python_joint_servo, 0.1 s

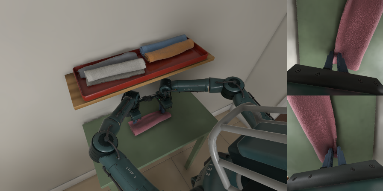R joints 99 11 -106 69 -79 79 -35, 550 -41 30, 4 0 -100, 100 0 4, 14. L joints 103 23 -114 74 106 -74 -44, 561 138 25, 3 0 -100, -100 1 -3, 14. Torso joints 250. Base. Camera 53 316 836, 60 -29 -75, -44 -90 -1
right.servo_j([1.721, 0.200, -1.853, 1.198, -1.374, 1.373, -0.611])
right.gripper.move(0.014)
left.servo_j([1.796, 0.402, -1.996, 1.284, 1.849, -1.297, -0.773])
left.gripper.move(0.014)
torso.move(0.250)
base.move(0.000, 0.000, 0.000)

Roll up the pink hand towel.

right.servo_j([1.712, 0.182, -1.852, 1.152, -1.381, 1.369, -0.638])
right.gripper.move(0.017)
left.servo_j([1.793, 0.396, -1.994, 1.269, 1.843, -1.294, -0.778])
